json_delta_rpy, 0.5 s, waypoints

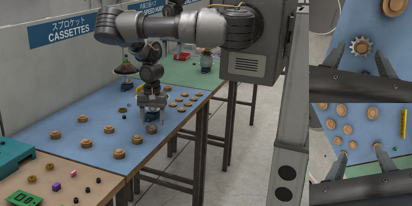R 498 -248 217, 0 0 -100, 100 0 0, 60. L 404 133 46, 0 0 -100, 96 27 0, 65. Base. Camera -190 1253 648, 43 -82 -38, -89 -46 0

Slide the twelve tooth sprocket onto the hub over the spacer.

{"right": {"position": {"x": 0.1, "y": 0.4, "z": 0.1}, "rotation": {"roll": -0.1, "pitch": 0.0, "yaw": -0.7}}, "left": {"position": {"x": 2.6, "y": 0.3, "z": -14.5}, "rotation": {"roll": 0.0, "pitch": 0.0, "yaw": -6.4}}}
